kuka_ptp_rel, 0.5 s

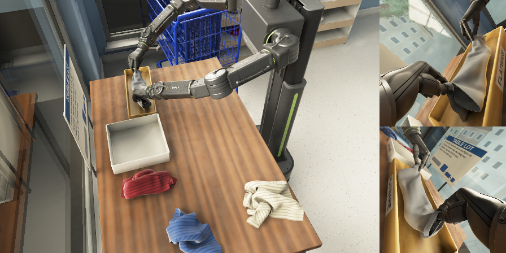R joints 85 45 -120 65 12 23 76, 661 -244 886, 30 28 -91, 65 64 41, 0, tips 11 35 105, 18 44 106, 1 42 107, -11 39 102, -23 40 91. L joints 82 17 -113 64 39 -4 57, 674 -21 885, 29 -28 -91, -66 63 -41, 0, tips 14 -39 104, 19 -48 107, 4 -32 102, -10 -38 102, -23 -40 91. Torso joints 733. Base. Camera 680 1145 1906, -14 -66 -74, -97 25 -3

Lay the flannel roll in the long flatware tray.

R: PTP_REL {A1 -3.23, A2 -1.75, A3 1.75, A4 -4.14, A5 0.60, A6 1.67, A7 -1.56}
R: GRIP(0.2)
L: PTP_REL {A1 -1.63, A2 -1.40, A3 -0.38, A4 -3.35, A5 -0.05, A6 1.84, A7 -0.34}
